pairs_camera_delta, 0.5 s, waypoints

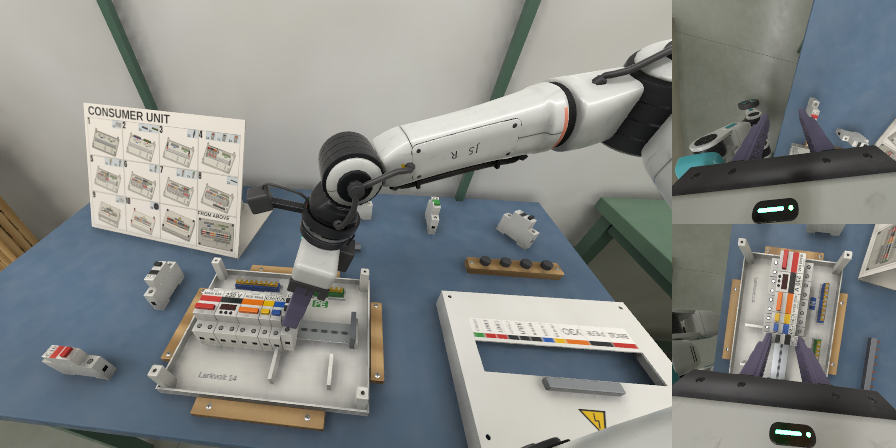R -66 132 437, -31 73 60, 10 -61 79, 44. L -424 174 270, 0 75 66, -28 -64 72, 55. Base. Camera 473, 0 -75 -67

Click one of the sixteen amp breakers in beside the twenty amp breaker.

R: position x=-2 y=+12 z=+5 rotation rx=+3.8 ry=+0.1 rz=+0.0 grip=-10 | L: position x=+1 y=+1 z=+0 rotation rx=+0.0 ry=-0.1 rz=+0.2 | base forward=+0 left=+0 turn_left=+0.0
